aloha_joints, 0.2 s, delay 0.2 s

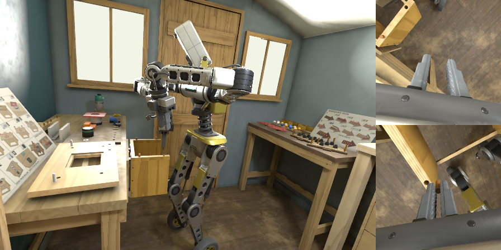R joints 88 -5 -102 95 88 -78 129, 314 103 913, -1 0 -100, -49 -87 1, 8. L joints 111 55 -106 98 115 -99 -122, 399 267 1063, -26 -7 -96, -26 97 1, 26. Torso joints 443. Base. Camera 713 891 1251, -55 -80 -25, -84 54 10
[1.939, 0.966, -1.842, 1.715, 2.008, -1.732, -2.136, 0.24, 1.540, -0.088, -1.789, 1.650, 1.528, -1.361, 2.257, 0.08, 0.443, 0.000, 0.000, 0.000]

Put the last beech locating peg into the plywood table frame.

[1.939, 0.965, -1.843, 1.716, 2.008, -1.731, -2.134, 0.24, 1.534, -0.095, -1.793, 1.649, 1.519, -1.354, 2.265, 0.00, 0.443, 0.000, 0.000, 0.000]
